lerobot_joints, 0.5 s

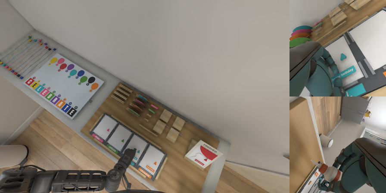R joints -63 72 -44 105 10 46 -111, -58 -234 122, 75 57 -33, -64 74 -19, 27, tips 15 25 125, 24 67 126, 6 68 125, -11 43 55. L joints 3 47 -93 117 -40 -60 85, 128 84 22, 1 -1 -100, -90 43 -1, 2, tips 17 -33 106, 19 -58 108, 6 -43 68, -10 -41 60. Torso joints 676. Base. Head 3 69. Camera 216 2 874, 36 2 -93, 4 -100 0
{"right_j1.pos": -63.4, "right_j2.pos": 72.4, "right_j3.pos": -44.5, "right_j4.pos": 105.3, "right_j5.pos": 9.8, "right_j6.pos": 46.1, "right_j7.pos": -111.4, "right_grip.pos": 28, "right_thumb_x.pos": 14.9, "right_thumb_y.pos": 25.4, "right_thumb_z.pos": 124.5, "right_index_x.pos": 23.7, "right_index_y.pos": 67.3, "right_index_z.pos": 125.6, "right_middle_x.pos": 5.8, "right_middle_y.pos": 67.6, "right_middle_z.pos": 125.1, "right_ring_x.pos": -10.7, "right_ring_y.pos": 43.3, "right_ring_z.pos": 55.5, "left_j1.pos": 2.9, "left_j2.pos": 46.8, "left_j3.pos": -93.5, "left_j4.pos": 116.8, "left_j5.pos": -40.1, "left_j6.pos": -59.9, "left_j7.pos": 84.6, "left_grip.pos": 3, "left_thumb_x.pos": 17.4, "left_thumb_y.pos": -33.3, "left_thumb_z.pos": 106.5, "left_index_x.pos": 18.9, "left_index_y.pos": -58.0, "left_index_z.pos": 107.9, "left_middle_x.pos": 6.2, "left_middle_y.pos": -43.4, "left_middle_z.pos": 68.5, "left_ring_x.pos": -9.7, "left_ring_y.pos": -41.1, "left_ring_z.pos": 60.3, "t1.pos": 675.9, "forward.pos": 0.0, "left.pos": 0.0, "turn_left.pos": 0.0, "pan.pos": 2.6, "tilt.pos": 68.8}

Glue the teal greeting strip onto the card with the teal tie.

{"right_j1.pos": -63.4, "right_j2.pos": 72.5, "right_j3.pos": -44.5, "right_j4.pos": 105.4, "right_j5.pos": 9.9, "right_j6.pos": 46.1, "right_j7.pos": -111.4, "right_grip.pos": 13, "right_thumb_x.pos": 15.0, "right_thumb_y.pos": 33.4, "right_thumb_z.pos": 122.7, "right_index_x.pos": 23.3, "right_index_y.pos": 62.8, "right_index_z.pos": 124.1, "right_middle_x.pos": 5.6, "right_middle_y.pos": 63.9, "right_middle_z.pos": 124.0, "right_ring_x.pos": -10.7, "right_ring_y.pos": 43.3, "right_ring_z.pos": 55.4, "left_j1.pos": 2.9, "left_j2.pos": 46.6, "left_j3.pos": -93.4, "left_j4.pos": 116.4, "left_j5.pos": -40.2, "left_j6.pos": -59.8, "left_j7.pos": 84.7, "left_grip.pos": 9, "left_thumb_x.pos": 17.3, "left_thumb_y.pos": -28.8, "left_thumb_z.pos": 106.8, "left_index_x.pos": 18.8, "left_index_y.pos": -62.9, "left_index_z.pos": 108.0, "left_middle_x.pos": 6.1, "left_middle_y.pos": -43.5, "left_middle_z.pos": 69.0, "left_ring_x.pos": -9.7, "left_ring_y.pos": -41.1, "left_ring_z.pos": 60.2, "t1.pos": 675.8, "forward.pos": -0.1, "left.pos": -0.2, "turn_left.pos": 0.0, "pan.pos": 2.5, "tilt.pos": 68.8}
